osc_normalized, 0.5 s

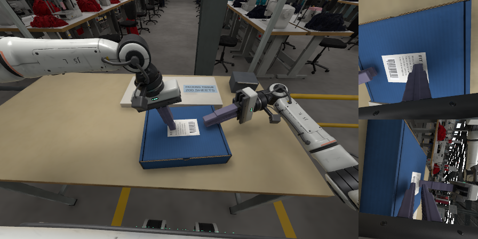R 447 -81 914, -32 92 -25, -3 26 97, 14. L 431 44 900, 3 -26 -97, -12 96 -26, 0. Base. Head 3 49. Camera 148 4 1258, 66 3 -75, 5 -100 0

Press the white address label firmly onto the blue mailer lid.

[0.000, 0.000, 0.000, 0.000, 0.000, 0.000, 0.78, 0.011, -0.078, -0.002, 0.000, 0.000, 0.000, 0.99, 0.000, 0.000, 0.000, 0.000, 0.000]
